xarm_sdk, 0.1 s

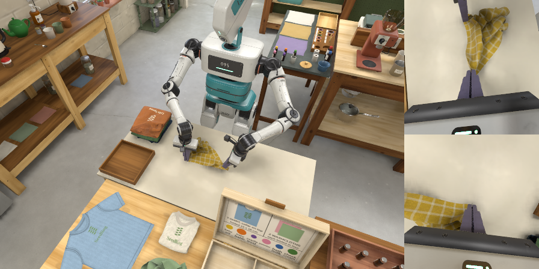R 567 -46 813, 1 0 -100, 16 -99 0, 2. L 559 184 876, 1 -34 -94, -100 -4 0, 2. Base. Camera 1292 377 2018, -59 -26 -76, -41 91 0
right.set_servo_cartesian([566.9, -45.8, 813.4, 179.9, -0.3, 9.1])
right.set_gripper_position(14)
left.set_servo_cartesian([559.3, 183.9, 876.4, 179.8, -20.1, -87.7])
left.set_gripper_position(14)
base.move(0.0, 0.0, 0.0)

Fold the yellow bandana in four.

right.set_servo_cartesian([567.0, -45.9, 814.4, 180.3, -0.2, 10.6])
right.set_gripper_position(26)
left.set_servo_cartesian([559.5, 183.9, 876.2, 179.7, -20.0, -87.6])
left.set_gripper_position(22)
base.move(-0.1, 0.0, 0.0)
